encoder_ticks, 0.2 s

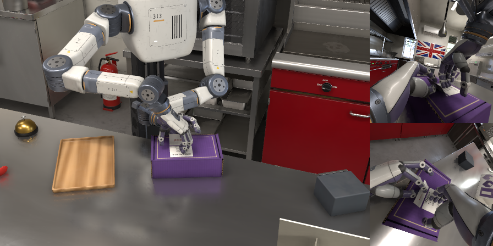R joints 70 49 -78 100 80 -63 -13, 536 -172 93, -6 -19 -98, 46 86 -19, 52, tips 15 11 124, 20 77 124, 4 79 123, -13 84 121, -27 86 109. L joints 32 -9 -87 76 -63 -105 137, 501 -125 90, 93 -13 -35, -33 -73 -61, 26, tips 13 -40 123, 25 -56 126, 4 -106 125, -13 -107 122, -28 -104 102. Torso joints 793. Camera 1658 -684 921, -77 38 -52, 44 90 1
2841,2600,1160,3186,2964,1326,1897,52,15,11,124,20,77,124,4,79,123,-13,84,121,-27,86,109,2411,1943,1063,2916,1328,859,3604,26,13,-40,123,25,-56,126,4,-106,125,-13,-107,122,-28,-104,102,793

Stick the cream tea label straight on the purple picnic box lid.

2834,2589,1145,3168,2958,1315,1893,65,15,11,124,21,92,125,4,90,126,-13,84,121,-27,86,109,2413,1942,1065,2916,1330,861,3602,26,15,-44,123,24,-62,126,4,-106,125,-13,-107,122,-28,-104,102,792
